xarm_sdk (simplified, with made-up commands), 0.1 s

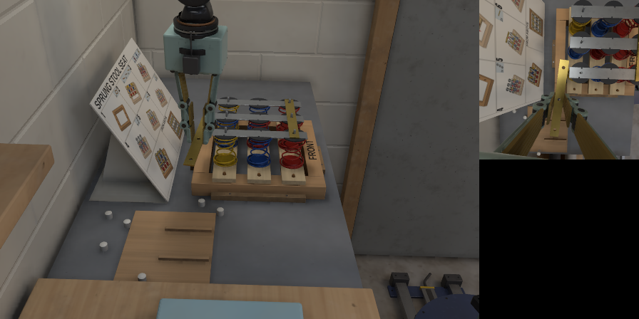R 863 -287 1027, 0 -2 -100, -92 40 -1, 23. Base. Camera 1049 648 1575, -24 -80 -55, -96 28 2
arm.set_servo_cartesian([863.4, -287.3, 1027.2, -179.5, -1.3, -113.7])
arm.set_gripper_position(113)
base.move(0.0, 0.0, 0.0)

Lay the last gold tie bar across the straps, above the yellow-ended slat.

arm.set_servo_cartesian([830.2, -331.0, 1040.4, -180.1, -1.1, -111.7])
arm.set_gripper_position(0)
